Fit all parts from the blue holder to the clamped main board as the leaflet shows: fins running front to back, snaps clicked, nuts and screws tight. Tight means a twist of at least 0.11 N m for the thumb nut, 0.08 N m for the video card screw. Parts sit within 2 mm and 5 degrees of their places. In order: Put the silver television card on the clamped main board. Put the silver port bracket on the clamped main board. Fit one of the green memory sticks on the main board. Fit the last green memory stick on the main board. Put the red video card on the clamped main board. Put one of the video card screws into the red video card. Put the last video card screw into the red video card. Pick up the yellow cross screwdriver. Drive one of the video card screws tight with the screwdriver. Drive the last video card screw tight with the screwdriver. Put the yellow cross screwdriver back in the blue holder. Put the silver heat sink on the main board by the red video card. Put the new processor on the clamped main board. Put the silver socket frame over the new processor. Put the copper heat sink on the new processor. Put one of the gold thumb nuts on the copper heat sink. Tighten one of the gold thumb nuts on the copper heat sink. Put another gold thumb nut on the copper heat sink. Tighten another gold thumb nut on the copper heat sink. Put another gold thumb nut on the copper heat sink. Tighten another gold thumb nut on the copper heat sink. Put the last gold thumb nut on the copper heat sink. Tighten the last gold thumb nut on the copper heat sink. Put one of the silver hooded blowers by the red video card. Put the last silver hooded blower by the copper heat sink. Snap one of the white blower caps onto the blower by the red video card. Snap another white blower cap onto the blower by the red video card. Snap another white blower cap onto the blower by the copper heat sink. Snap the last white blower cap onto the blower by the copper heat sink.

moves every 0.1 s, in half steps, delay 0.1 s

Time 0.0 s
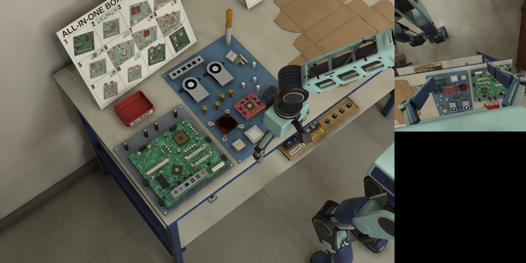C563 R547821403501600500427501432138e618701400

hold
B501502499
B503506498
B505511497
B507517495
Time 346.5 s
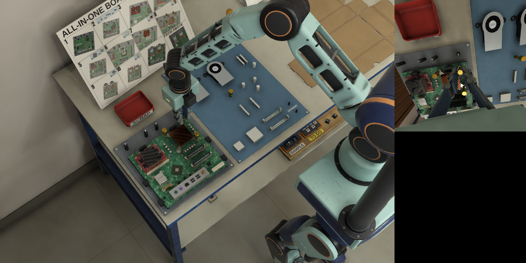C563 R482868450501600501580499560014e543737440

R498498501503608500500
R498498501501608502500
R498498501501608502500
R498498501501608502500
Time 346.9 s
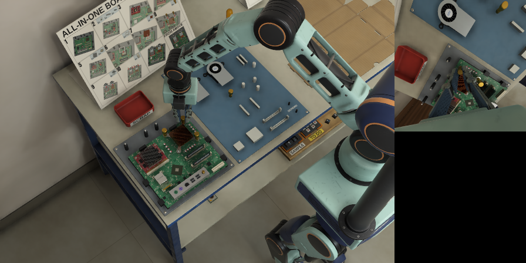C563 R482868450501600501598499482014e539735432

R500498503501608502500
R500498503501610502500
R498498504503610500500
R498498504503608500500
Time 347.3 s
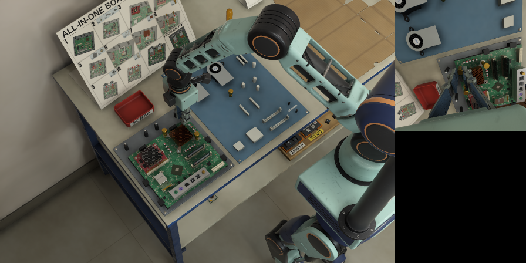C563 R482868450501600500553500415014e535734425

R498498504503608500500
R498498504501608502500e481502456
R498498504504606502500
R498498504504608502500
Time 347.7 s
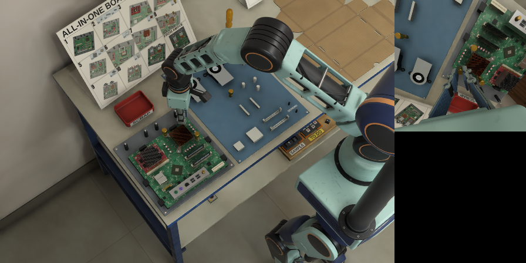C563 R482868450501600500474500403014e531735417

R498498504504608502500
R499496506501608502500
R499496506501606502500
R498496504504610502500
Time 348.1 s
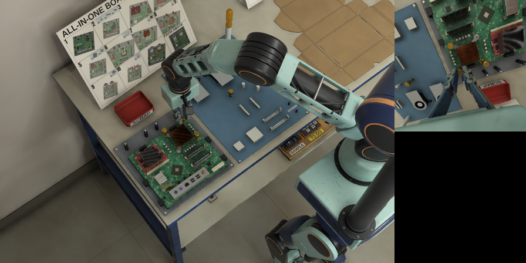C563 R482868450501600500411501454014e528736409

R498496504504606502500
R498496504502608503500
R498496504502608503500
R498496504502608503500e484520459
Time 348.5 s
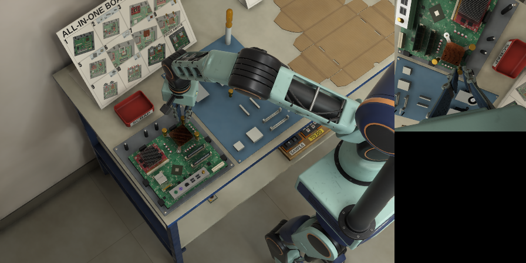C563 R482868450501600500406501534014e524739402

R498496504502606503500
R498496504504608502500
R498496504504606502500
R498496504502608503500
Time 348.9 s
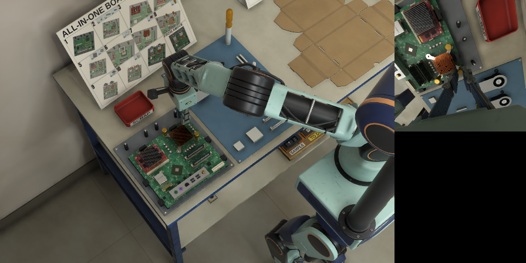C563 R482868450502600500460500592014e521744394

R496496505502610503500
R496496505502608503500e487526467
R496496505504600502500
R498496504503562500500
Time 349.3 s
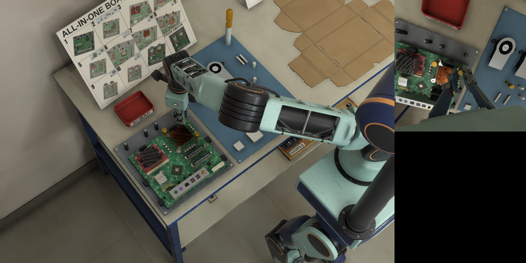C563 R482868450501600500540499592015e519749388

R501496504501520502510
R501496504501492502508
R503498500502476499500
R502502499500470497500
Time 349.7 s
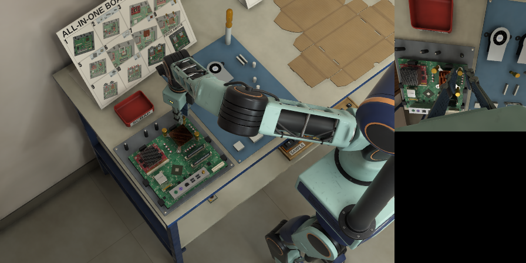C563 R481867450500600501551499586023e518750386

R503502500499468498500
R503502500500468500500
R502500499500466500500
R499500498500446497500
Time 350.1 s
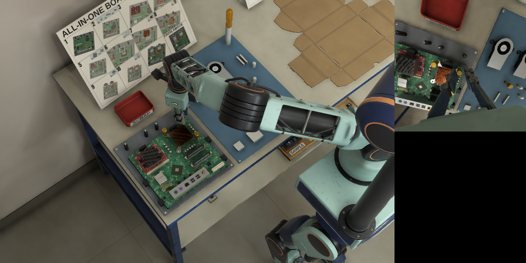C563 R482868450501600501529499596023e519748388

R500500500500422497500
R501500502499410498500e509484521
R501500502499408498500
R500500500499410498500
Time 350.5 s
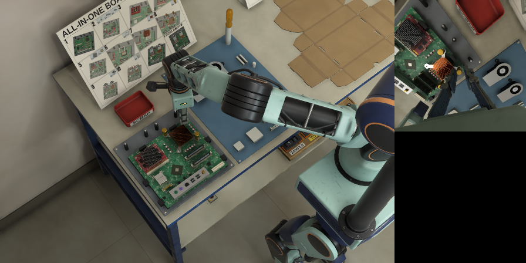C563 R482868450501600501470499595023e520745391

R500500500499412498500
R500500500500410497500
R499500498502414499500
R500498500500446500500
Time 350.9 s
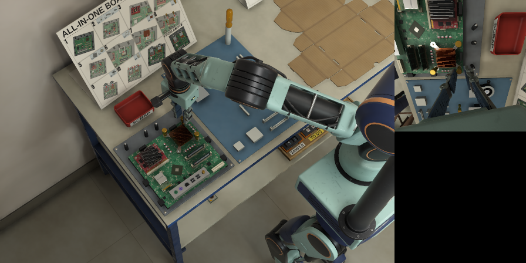C563 R482868450501600502417500555023e522742397

R501498502
hold
R499502498500500500477
R500500500
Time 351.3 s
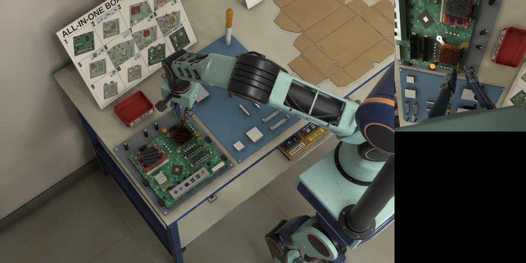C563 R482868450501600501409500542023e524740399

hold
hold
hold
hold
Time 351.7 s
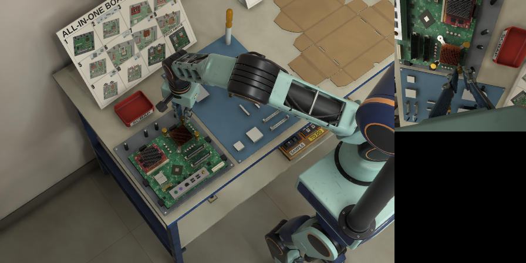C563 R482868450501600501409501542015e524740399

hold
hold
R497498502501532502500
R497498502501562502500
R496498501501574502500
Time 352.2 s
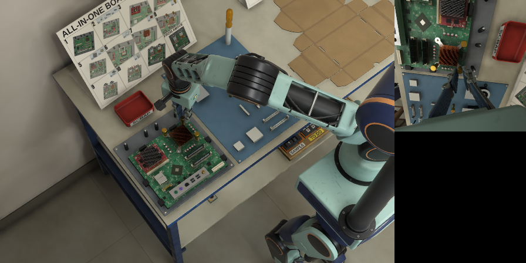C563 R482868450501600501417501556015e523740399

R496498501500572503500e489516473
R495498504501556504500
R495498504501538502500
R495498504501528502500
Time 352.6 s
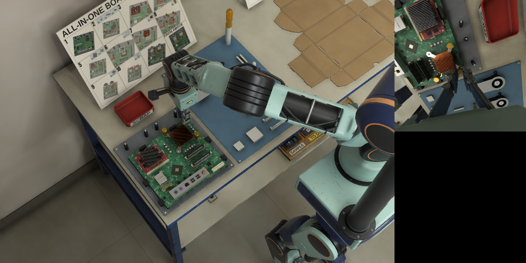C563 R482868450501600501449500586014e521743394

R495498504501526502500
R496498505501526502500
R496498505501530502500
R496498505502544503500
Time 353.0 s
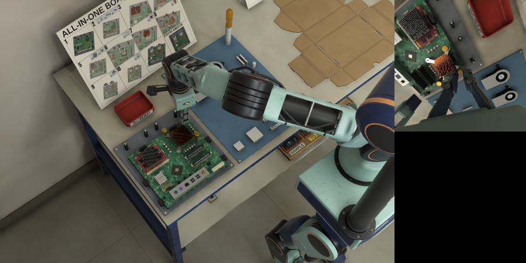C563 R482868450502600500466501594015e520745393

R496498505504554502500
R496498505503544500500
R496498505501524502500
R496498505501514502500
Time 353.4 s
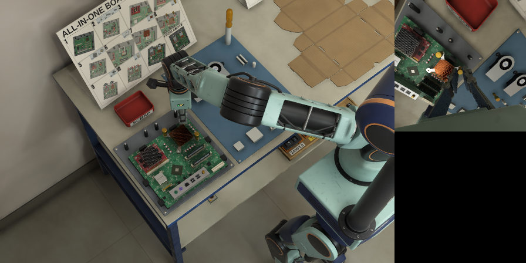C563 R482868450502600501496500600015e519747390

R498498507501514502500
R499498506501514502500
R499498506503512500500
R499498506503508500500
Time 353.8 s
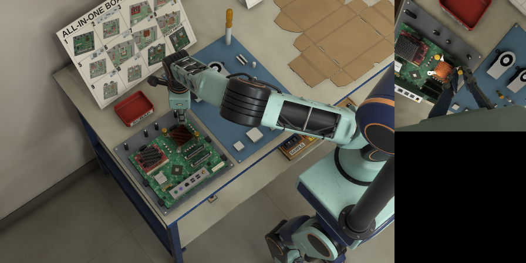C563 R482868450501600500505500600014e519747390

hold
hold
R500500500500500500500
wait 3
R500500500500500500510
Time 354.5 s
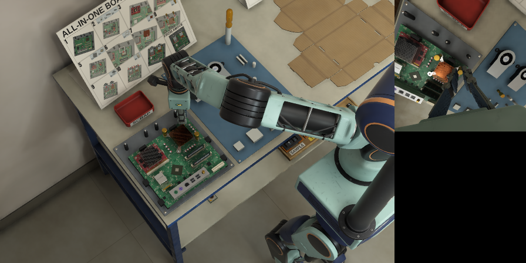C563 R482868450502600500506499600014e519747389

R500500500500500500508
hold
hold
R501494502
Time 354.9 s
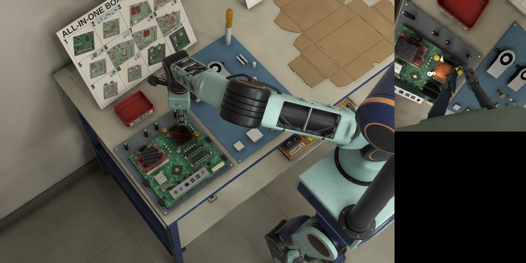C563 R482868450502600501506499600023e519747389

R501476504501500502500
R505464509501492502500
R517466515500470500500
R531476527502446499505
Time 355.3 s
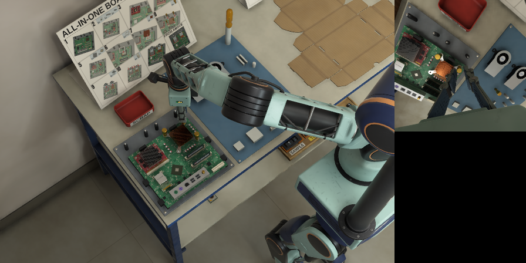C563 R482863450501600501504499600023e521744389

R542488535500426500500
R551498537500416500500
R552500538500412500500
R552500538499410498500e529472554
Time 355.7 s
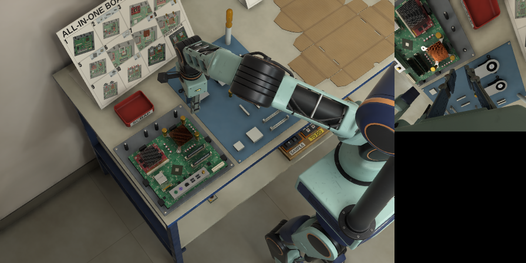C563 R491860457500600501454499589028e526736398

R552500538499412498500e529476554
R553500540499410498500
R551498539500412500500
R553500540500410500500
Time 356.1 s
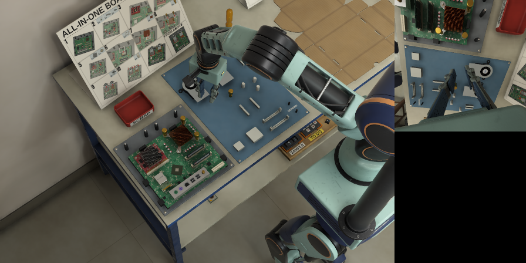C563 R502860466499600500408499540028e533730410

R553500540499410498500
R552502538499412498500
R547506535499420498500
R539514528500434497500
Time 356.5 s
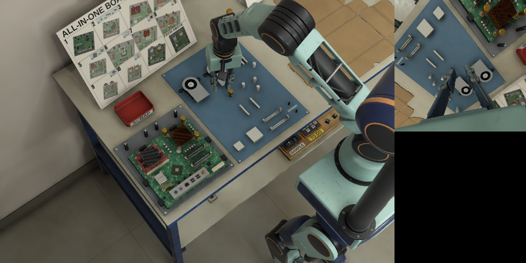C563 R514861474499600498404499474028e542726423

R525528519502456499500
R513536510500476500500
R506528505500490500500
R503518500
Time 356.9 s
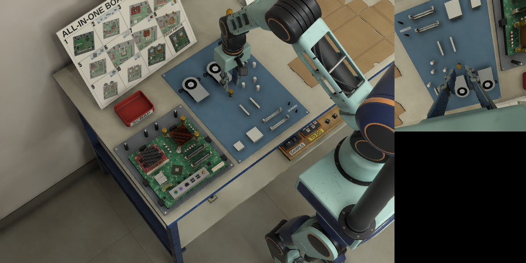C563 R520866479500600498419499441027e545728431

R502508499500500500500
R500504500
hold
hold
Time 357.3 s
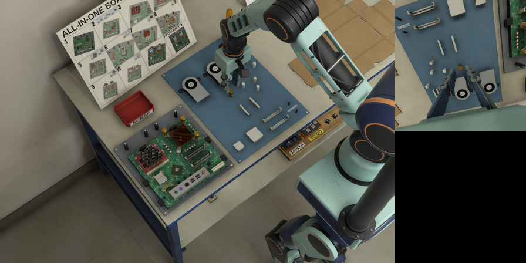C563 R520868479500600498420499440028e545729433

hold
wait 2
R502518496
R504534495502500499500
R504534495e484518502
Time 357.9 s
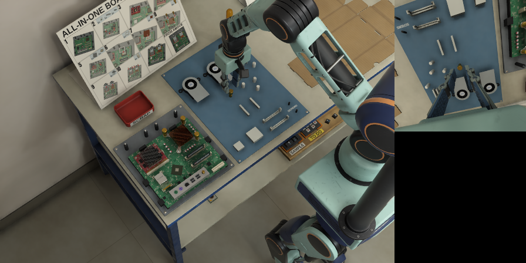C563 R520870479500600498420499440028e544730433

R500522497
R502512499501498502500
hold
hold
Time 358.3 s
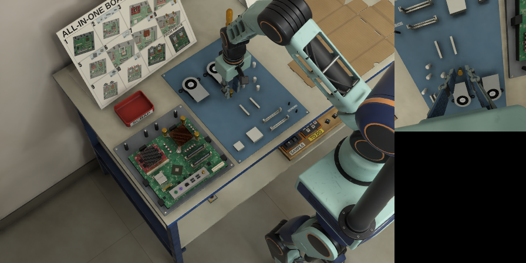C563 R520875478501600499420500439028e542733434

R498498501500500500472
hold
hold
hold
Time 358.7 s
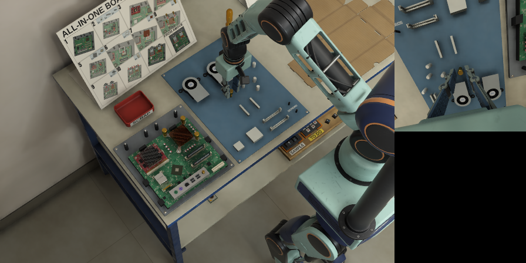C563 R520875478500600499421500439022e542733434

hold
hold
hold
hold
R500482500
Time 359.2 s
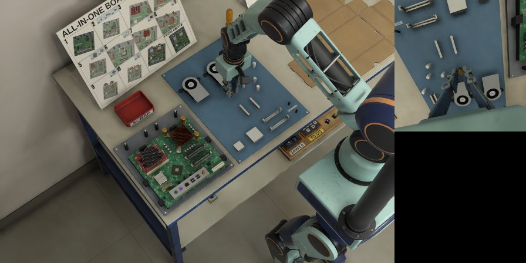C563 R520875478500600499421500439014e542733434

R500462500
R499434498
R496418495499494498500
R491430485499474498500
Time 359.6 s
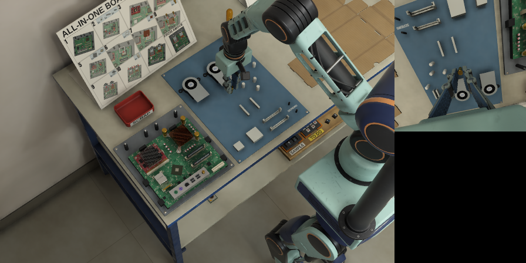C563 R520867478500600500420500439014e545728431

R483454478500452500500
R476478468502434499500
R469490460502420499500
R466498456499414498500
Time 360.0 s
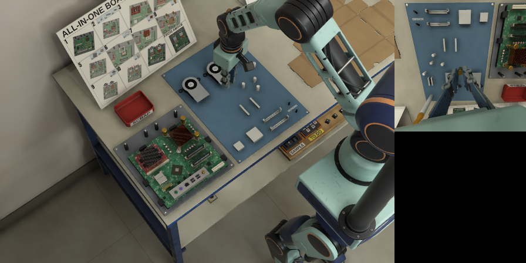C563 R517856473500600500445500417014e549720426

R465500458499414498500
R467502460500416500500e502498496
R466500456500414503500e502496496
R467500454498414501500
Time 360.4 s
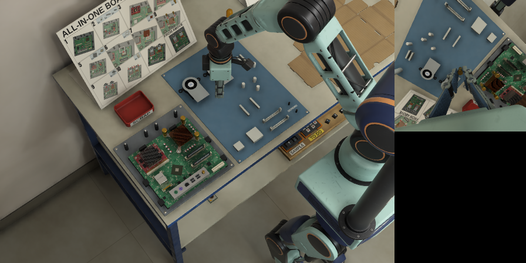C563 R509855464501600500507500400014e550719425

R468500459500416500500
R467502457500414500500
R467500457500414503500
R468500459500414503500
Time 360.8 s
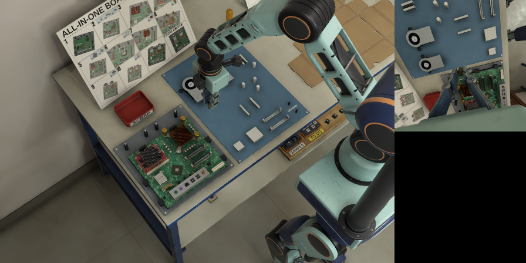C563 R502856455501600500567500426014e550719425

R468500459498416501500
R467500457500414500500
R467500457500416500500
R466500456498412501500
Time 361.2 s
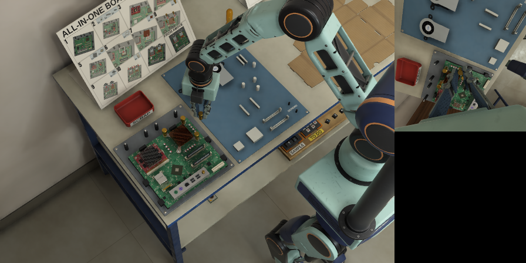C563 R495856446500600500598500482014e550720427

R467500457498414501500e489512506
R468500459498414501500
R469500456500414503500
R469500456500414503500
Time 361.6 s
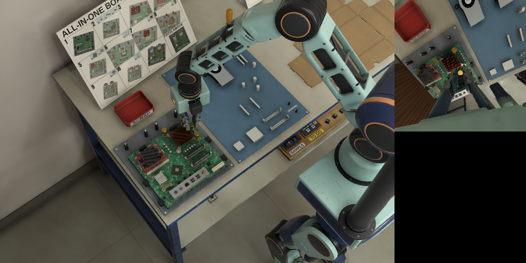C563 R488855436500600499588500547014e548723429

R468500459500416500500
R471506462500422500500
R476512468498436501500
R484522477498454501500
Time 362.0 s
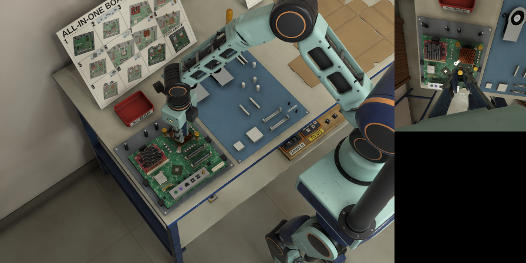C563 R481856428501600499543500590014e545727431

R490532487500474500500
R496528495500490500500
R499518498
R500508500
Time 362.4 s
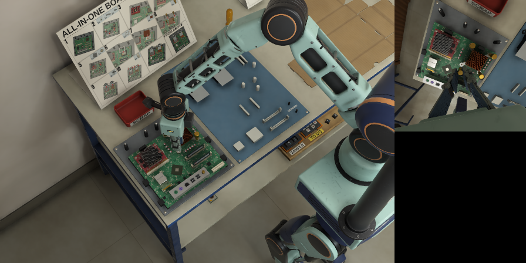C563 R478862424501600499521501598014e541733433

R500504500
R500502500500498500500
hold
hold
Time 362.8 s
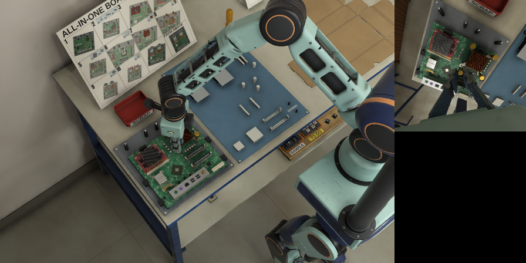C563 R478863424501600499520501598014e541733433

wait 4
R500502503503500500500
R498504507506500501500
hold
R500502503
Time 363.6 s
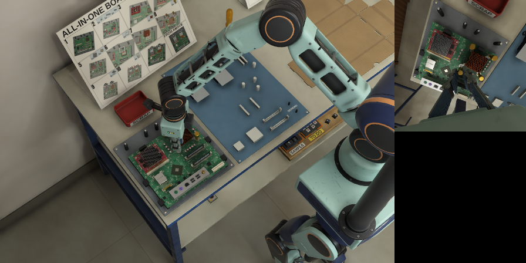C563 R478863425501600501520499598014e540733432

hold
hold
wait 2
R500502500
R500504500498500501500
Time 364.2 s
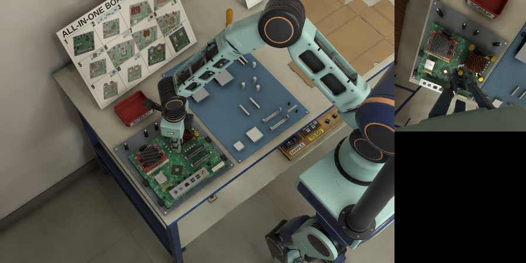C563 R478864425501600501520499598014e540733432

R500506500
R500508500
R500508500
R500508500
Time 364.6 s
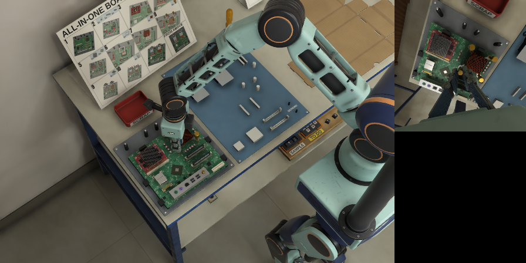C563 R478865425500600500520500598014e540734433

R500508500
R500508500
R500508500
R500506500
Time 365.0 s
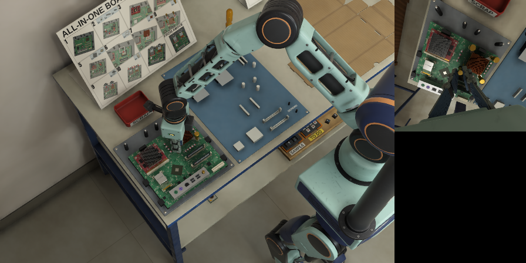C563 R478867425500600500520499598014e539735433

hold
hold
R500504500500546500500
R501504502500590500500
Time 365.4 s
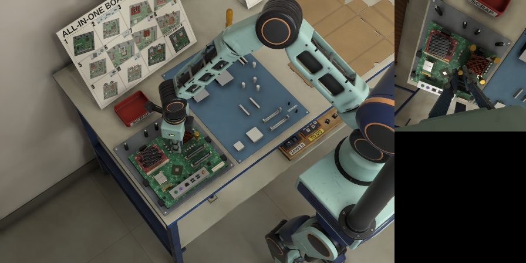C563 R478867425500600500525500597014e539735433

R501504502500604500500e486486455
R501504502500606500500
R500504500502608499500
R498504501502608499500
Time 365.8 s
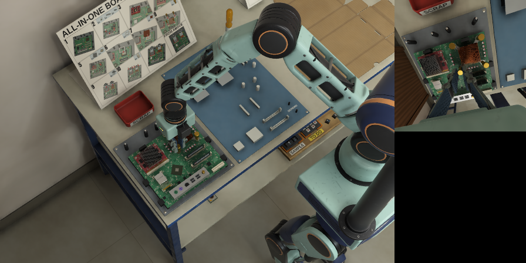C563 R478867425500600500586500551014e537732425

R500504503500610500500
R500504503500610500500
R500504503500606500500
R500504503500606500500
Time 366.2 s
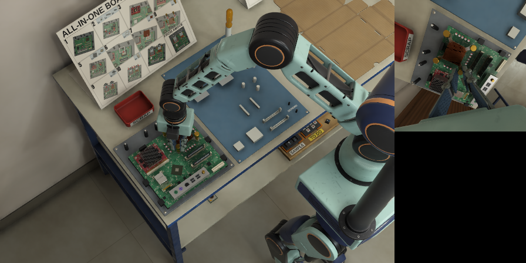C563 R478867425500600500596500473014e534731417

R500504503500610500500
R497502502502608499500
R498502504502608499500
R498502504501608502500e486504453
